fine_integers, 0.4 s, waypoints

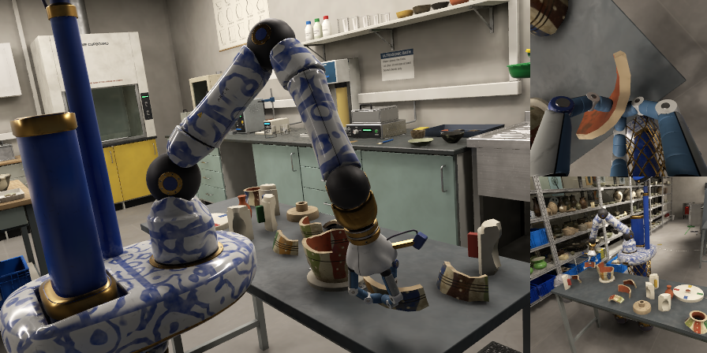R 308 -329 74, 29 1 -96, -93 -24 -28, 7, tips 0 -17 132, 5 6 130, -7 6 131. Base. Camera -279 -873 499, 53 82 -20, 82 -56 -13
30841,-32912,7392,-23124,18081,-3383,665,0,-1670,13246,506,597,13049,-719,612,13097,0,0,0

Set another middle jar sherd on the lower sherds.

32438,-30341,16617,-27422,10891,-2011,0,0,-417,12395,158,-513,12505,-70,-498,12352,3,-45,1
